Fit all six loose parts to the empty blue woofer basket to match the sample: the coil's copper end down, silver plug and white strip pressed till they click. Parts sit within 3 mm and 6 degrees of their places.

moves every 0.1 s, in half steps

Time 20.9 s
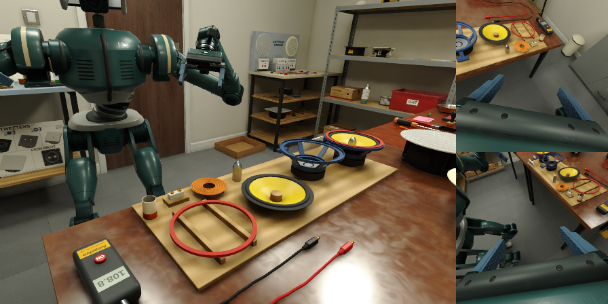C522 R374527401574562527539494408110e278527424 L480530456494566425400493502110e508550541

hold
B500501500
B502504500
B504509500
B505514500
B506518501
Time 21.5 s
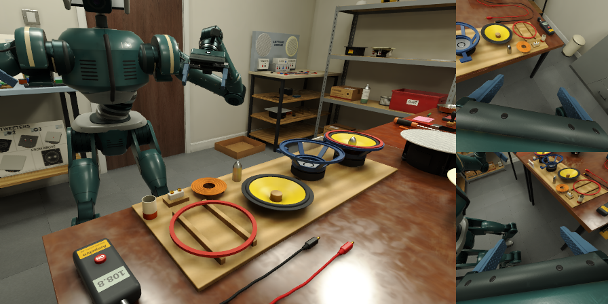C522 R377527401574562527539494408110e282527425 L483530456494566425400493502110e511550541

B508522501
B510526501
B511529500
B512532500
B513534501
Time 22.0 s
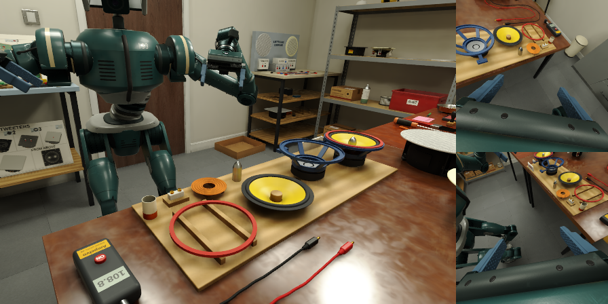C522 R390527403574562527539494408110e297527427 L497530458494566425400493502110e526550544

B514536501
B514537501
B514538501
B515539501
B515539501
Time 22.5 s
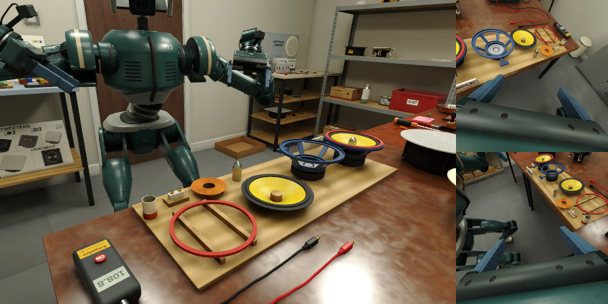C522 R414527406573562528540494408110e318527429 L520530462494566425400493501110e547550547

B514538501
B513536501
B513534501
B513532501
B511529501
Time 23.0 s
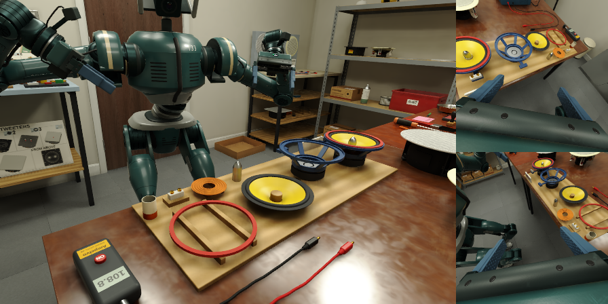C522 R433527408573562528540494409110e339527431 L538530465495566425400493501110e567550550

B510526500
B508523500
B507519500
B505514501
B504509501
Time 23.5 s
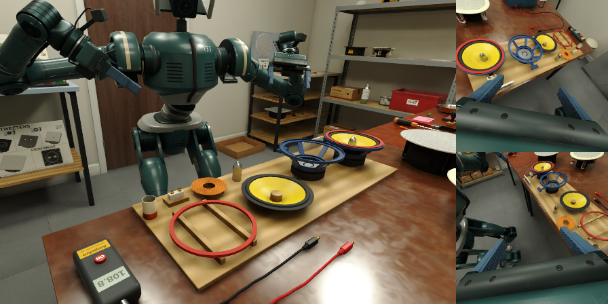C522 R447527410573562528540494409110e351527433 L552530467495566425400493501110e579550552

B502505500
hold
hold
hold
hold
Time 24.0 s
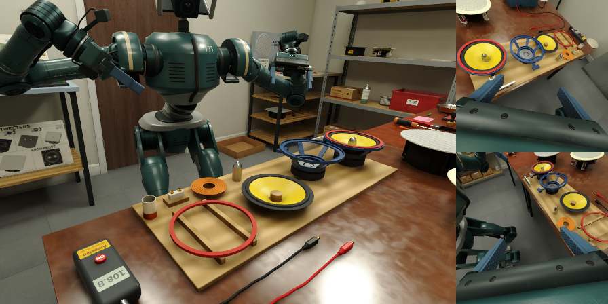C522 R448527411573562528540494409110e352527433 L553530467495566425400493501110e580550552

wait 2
R504496500500500496500
R513490501501498492500
R521482503502498486500e504500495
R530474502503498479500e504500495
R536464503503498473500e504500495
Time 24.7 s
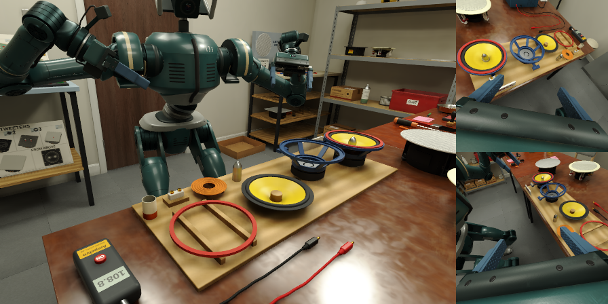C522 R452523411579554530541491409110e353527432 L553530467495566425400493501110e580550552

R543456502504500467500e504504495
R545448498504502462500e510504491
R546440494505502459500e511506490
R548430486507506455500e509504491
R547424479510510452500e512504488
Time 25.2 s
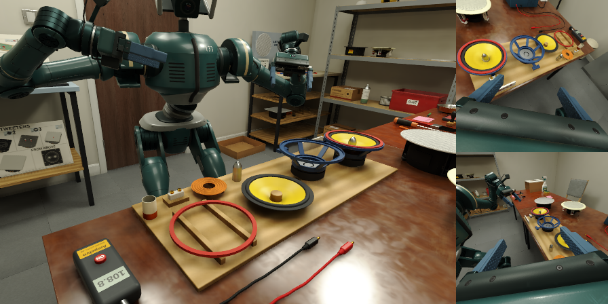C522 R464508410593522530534482408110e355529430 L553530467495566425400493501110e580550552

R544420471513516451500e511506490
R538420460515520452500e515504487
R532422448516526455500e515504487
R525428434519532458500e515504487
R517438422522536461500e515502487
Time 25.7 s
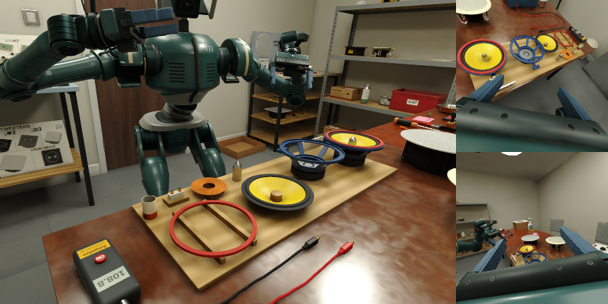C522 R473488398597479511508486401110e360530426 L553530467495566425400493501110e580550552

R511452411525540468500e515500487
R507468405529544474500e517502486
R503488401532548482500e517502486
R498510401533548491500e516504488
R495530404536548498500
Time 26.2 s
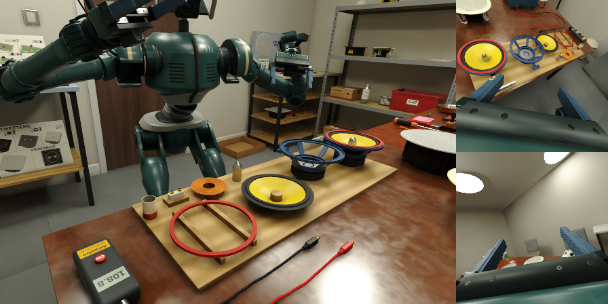C522 R475482373586463465468514406110e364530422 L553530467495566425400493501110e580550552

R494552410538546508500
R493568422537544514500e520498485
R492580435539540522500e522508486
R492592450539536526500e522502486
R491594467538530532500e519496487
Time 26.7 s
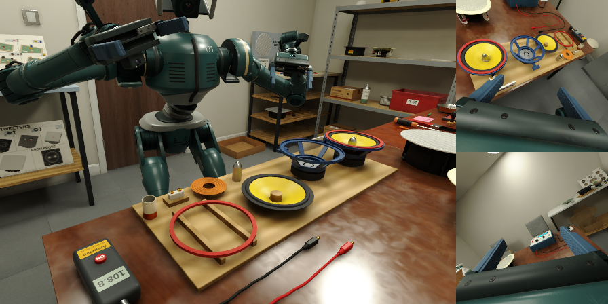C522 R473500354568494427433534434110e369530418 L553530467495566425400493501110e580550552

R488596484536526536500e521502487
R486594498536520538500e521500487
R485592509535514540500e518498488
R486584518533510539500e520502489
R482574525529508537500e519504491
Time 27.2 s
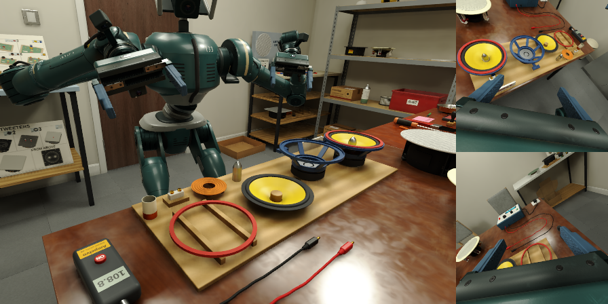C522 R469525354549539422413524457110e374530415 L554530467495566425400493501110e580550552

R482566529526504536500
R484558532525500533500
R484548530522498529500
R485540528519498526500e514502493
R487530525514498522500e511502494
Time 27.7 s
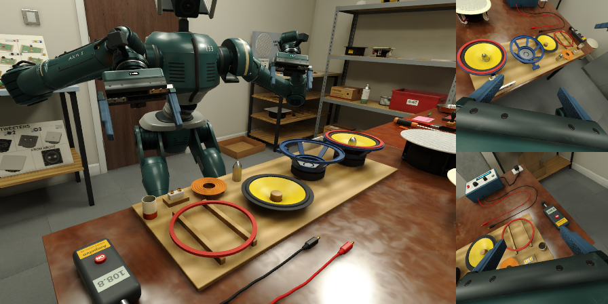C522 R465539362533566433408506460110e378529414 L553530467495566425400493501110e580550552

R489522519512498516500e513502495
R493514515509500510500
R496510509506500507500
hold
hold
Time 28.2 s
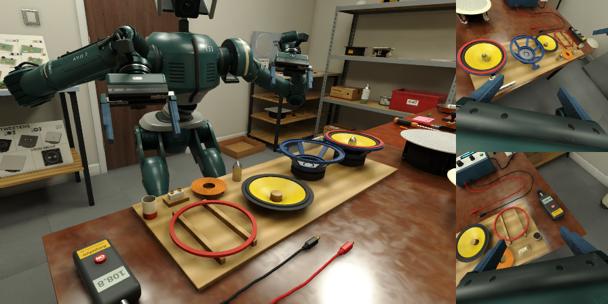C522 R463543365527574438409500459110e379530413 L553530467495566425400493501110e580550552

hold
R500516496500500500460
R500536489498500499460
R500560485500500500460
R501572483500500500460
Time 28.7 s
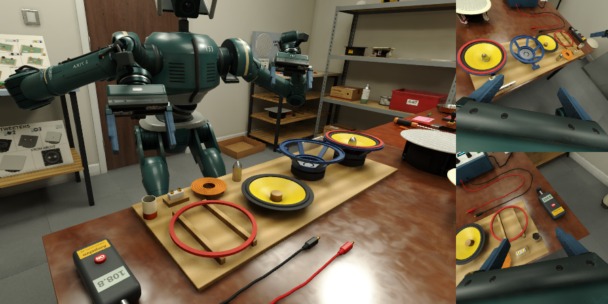C522 R463550363527573438409500460089e378532414 L553530467495566425400493501110e580550552

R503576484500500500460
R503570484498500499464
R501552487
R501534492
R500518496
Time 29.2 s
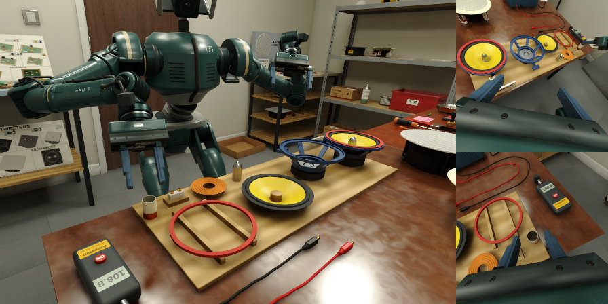C522 R464565359527573437409500460044e378538416 L553530467495566425400493501110e580550552

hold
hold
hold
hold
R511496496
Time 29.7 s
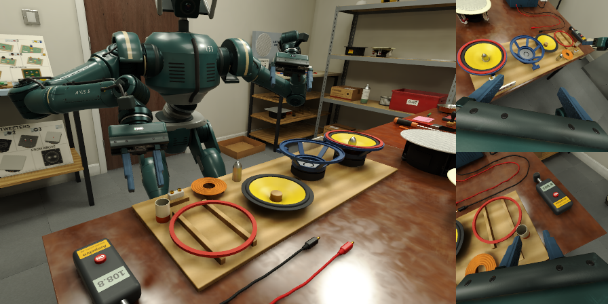C522 R464566359528573437409500460044e378538416 L553530467495566425400493501110e580550552

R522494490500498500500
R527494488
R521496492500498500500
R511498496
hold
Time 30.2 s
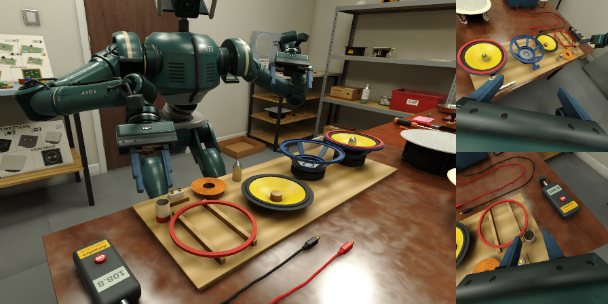C522 R469565357528573438409500458044e383538414 L553530467495566425400493501110e580550552

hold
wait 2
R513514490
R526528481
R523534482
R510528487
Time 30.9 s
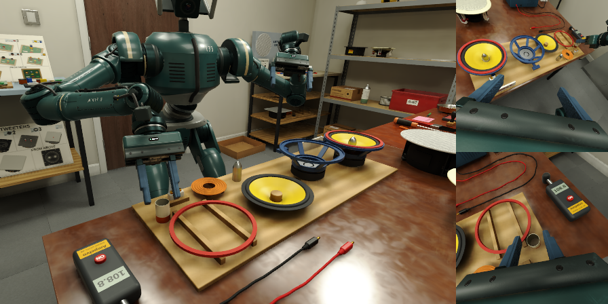C522 R473569354528573438409500458044e387541413 L554530467495566425400493501110e580550552

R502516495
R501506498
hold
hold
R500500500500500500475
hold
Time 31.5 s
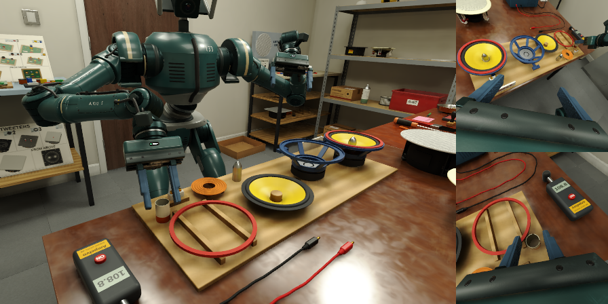C522 R473572353528573438409500458041e387541413 L553530467495566425400493501110e580550552

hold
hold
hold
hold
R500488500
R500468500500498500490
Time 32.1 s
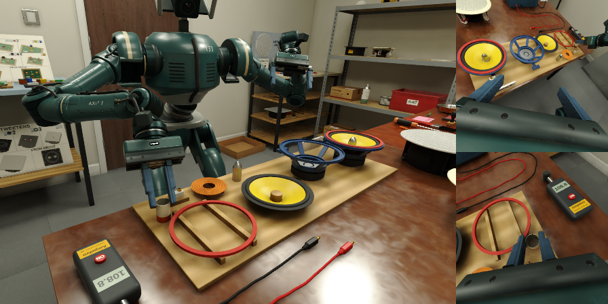C522 R473571353529573438409500458026e387541413 L553530467495566425400493501110e580550552

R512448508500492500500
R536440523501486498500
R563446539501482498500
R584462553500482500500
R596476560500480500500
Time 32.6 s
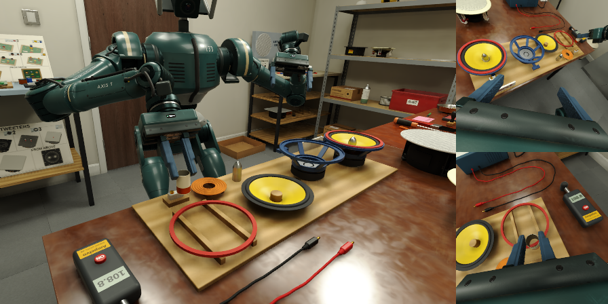C522 R485558361536573442415500447026e394537410 L553530467495566425400493501110e580550552

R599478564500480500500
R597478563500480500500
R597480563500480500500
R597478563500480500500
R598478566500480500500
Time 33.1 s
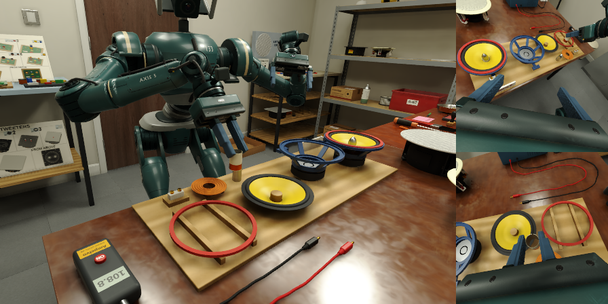C522 R510552378546573450426500433026e414536407 L553530467495566425400493501110e580550552

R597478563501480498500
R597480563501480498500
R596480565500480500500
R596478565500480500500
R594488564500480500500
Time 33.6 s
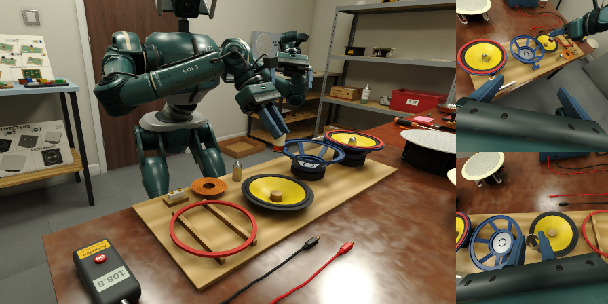C522 R536547394554573459439500420026e436531410 L553530467495566425400493501110e580550552

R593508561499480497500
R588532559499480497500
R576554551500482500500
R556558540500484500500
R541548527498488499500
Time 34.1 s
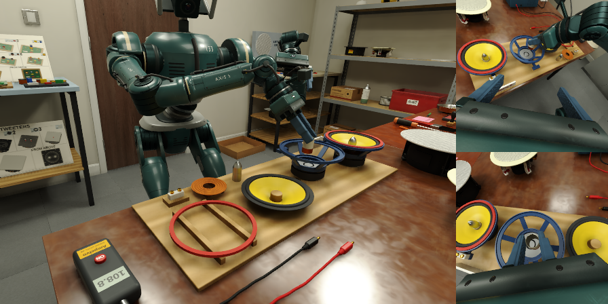C522 R557555409560573468454500411026e452533418 L554530467495566425400493501110e580550552

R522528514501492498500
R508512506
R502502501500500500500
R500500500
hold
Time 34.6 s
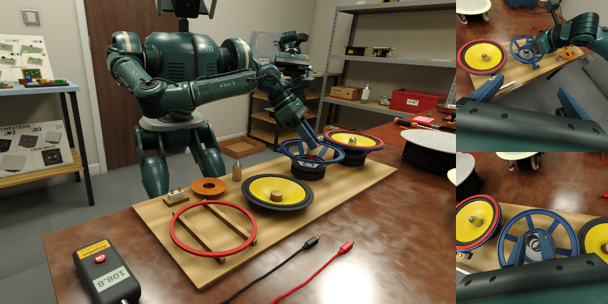C522 R560559411562573470457500410026e453535420 L553530467495566425400493501110e580550552

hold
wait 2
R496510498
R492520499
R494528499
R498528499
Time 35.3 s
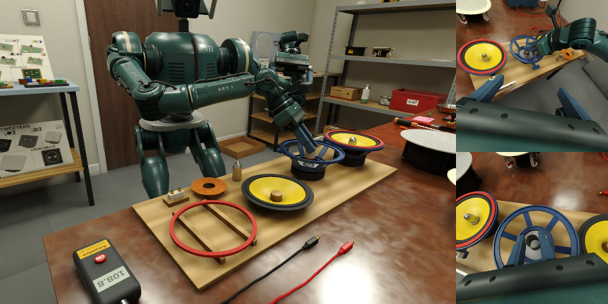C522 R559563410562573470457500410026e452537420 L553530467495566425400493501110e580550552

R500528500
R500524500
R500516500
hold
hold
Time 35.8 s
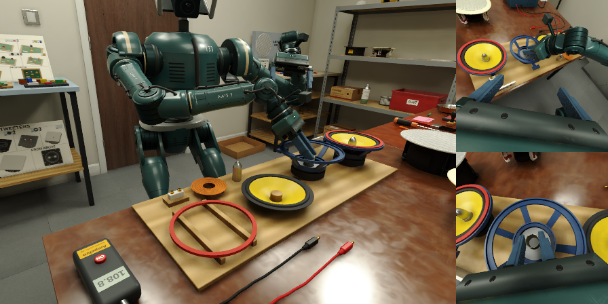C522 R559568411562573470457500410026e452539420 L553530467495566425400493501110e580550552

hold
R500500500500500500511
hold
hold
hold
R500488500
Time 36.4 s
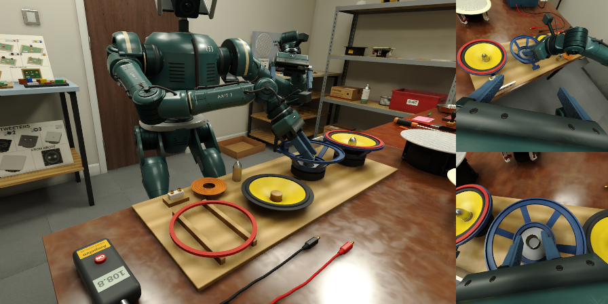C522 R559568410562573470457500410037e452539420 L553530467495566425400493501110e580550552

R500466500
R486448496500502500505
R464444493500504500500
R436458487500508500500
R413482483502512501500
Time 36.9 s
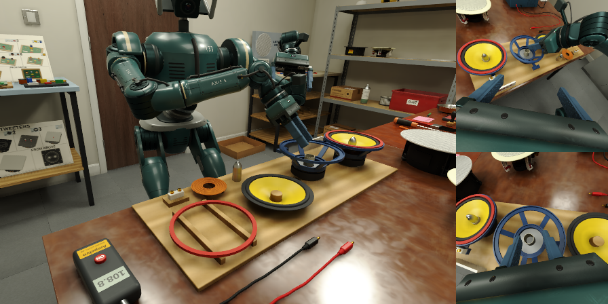C522 R552556409561573468454500411042e446535416 L553530467495566425400493501110e580550552

R402502480502514501500
R396510478502514501500e417524476
R395510480499516502500
R395510480499516502500
R400512479501514503500
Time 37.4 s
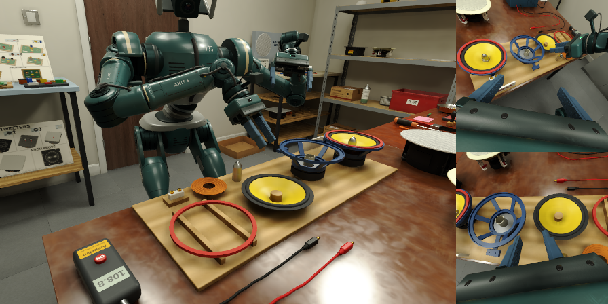C522 R525557404556573460442500418042e424540410 L553530467495566425400493501110e580550552

R404518479502514501500
R421522485502512501500
R445524491502508501500
R472518494
R488510497499502502500
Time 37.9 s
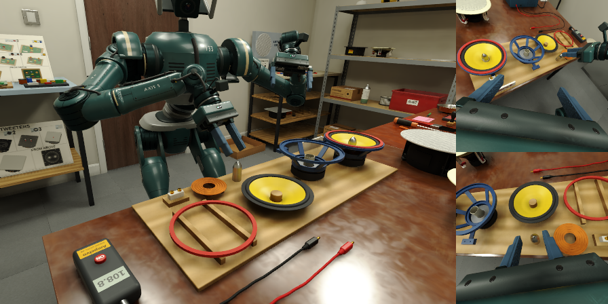C522 R507562400552574457436501424042e408542409 L553530467495566425400493501110e580550552

hold
hold
hold
hold
R506516496
R511530494
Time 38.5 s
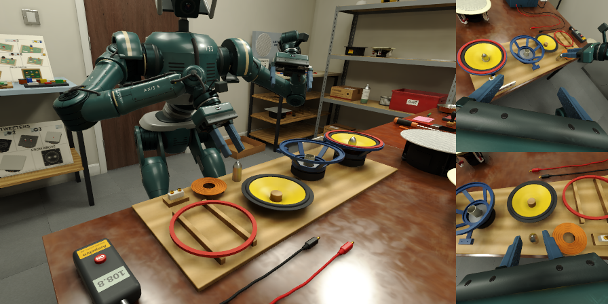C522 R508564400551574456435500424042e408543409 L553530467495566425400493501110e580550552

R512538492
R510536491
R508528492
R506518496
R503510499
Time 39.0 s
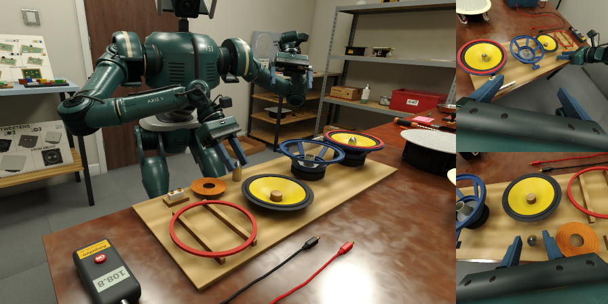C522 R510571398551574456435500424042e409546411 L553530467495566425400493501110e580550552

hold
hold
hold
R500500500500500500473
hold
hold
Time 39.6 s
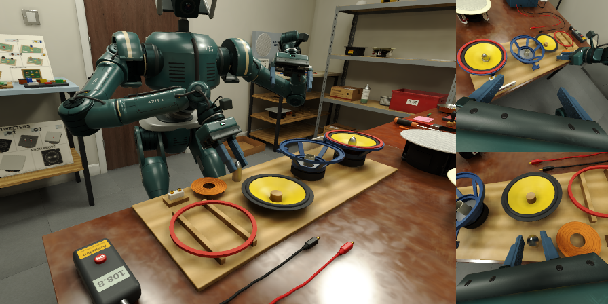C522 R510572398551574456435500424034e409546411 L553530467495566425400493501110e580550552

hold
hold
hold
R502490501
R506472501500498500490
R522454505500496500500
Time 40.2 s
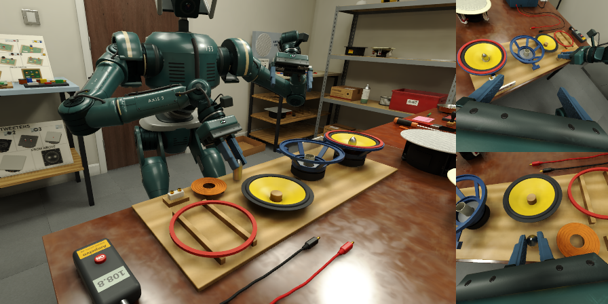C522 R511570398552574456436500423022e410545410 L553530467495566425400493501110e580550552

R543442511500494500500
R563434517500490500500
R571430518500488500500
R579436520500486500500
R588450524501486498500
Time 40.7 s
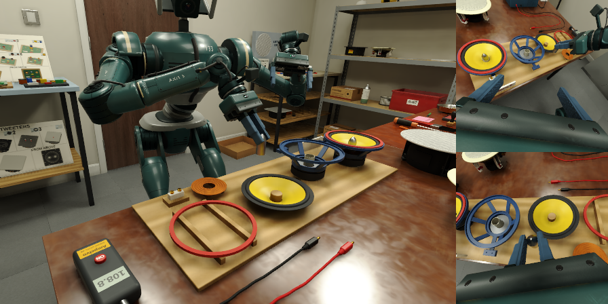C522 R527553402555574461443500418022e426536409 L553530467495566425400493501110e580550552

R594472525501486498500
R599492524498486499500
R598506526498488499500
R592516526499488497500
R572522519501490498500
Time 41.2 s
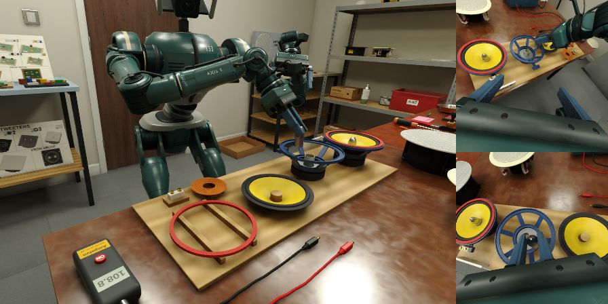C522 R550550408559574468452500412022e448531416 L553530467495566425400493501110e580550552

R550522511500492500500
R528518506
hold
hold
R500500500
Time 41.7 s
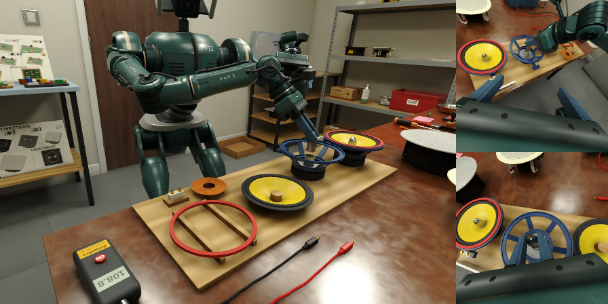C522 R559554411561574471456500410022e453532419 L553530467495566425400493501110e580550552

hold
hold
hold
R500508500
R500516500
R500522500
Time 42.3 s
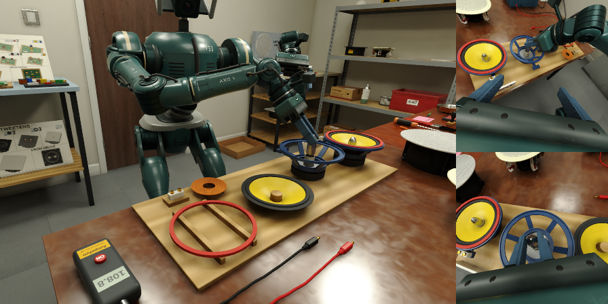C522 R559557411560574471456500410022e453533419 L553530467495566425400493501110e580550552

R500520500
R500522500
R500524500
R500526500
R500524500
